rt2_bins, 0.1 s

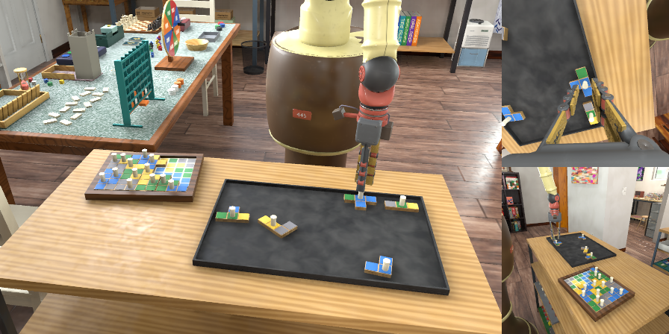R 457 257 70, 0 0 -100, -100 -2 0, 28. Camera 1436 409 668, -78 -37 -51, -43 90 0

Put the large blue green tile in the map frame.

0 128 128 122 128 128 128 200
